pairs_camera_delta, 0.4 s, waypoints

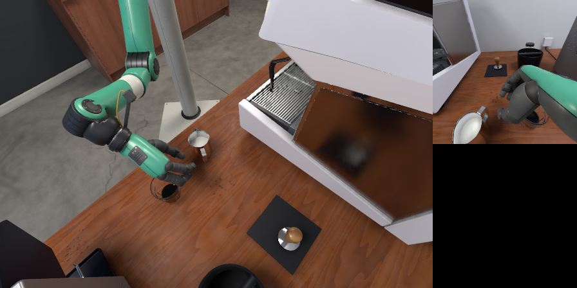R -92 55 591, 54 18 82, 52 70 -49, 30, tips 21 30 153, 34 79 155, 9 81 155. Camera 630, -7 -53 -85

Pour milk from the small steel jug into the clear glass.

position x=+3 y=+2 z=+8 rotation rx=-0.1 ry=+0.1 rz=+0.1 grip=-18 thumb thumb_x=+0 thumb_y=+10 thumb_z=-1 index index_x=-1 index_y=-6 index_z=-1 middle middle_x=+0 middle_y=-8 middle_z=-1
